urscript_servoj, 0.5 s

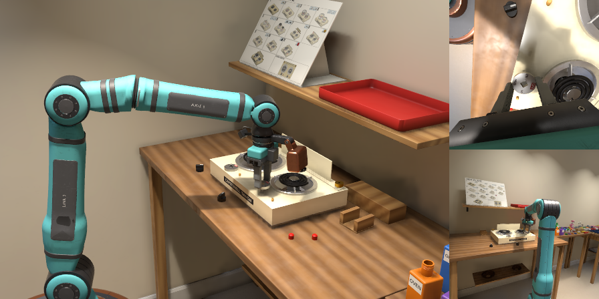R joints 40 2 99 0 79 39, 532 -392 112, 0 0 -100, 98 19 0, 46. Base. Camera -627 -1351 826, 67 64 -38, 69 -72 -1
servoj([0.6946, 0.0274, 1.7261, 0.0014, 1.3817, 0.6885])
rq_move(148)
set_base([0.000, 0.000, 0.0000])

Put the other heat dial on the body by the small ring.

servoj([0.6934, 0.0330, 1.7637, 0.0016, 1.3424, 0.7107])
rq_move(170)
set_base([0.000, 0.000, 0.0003])
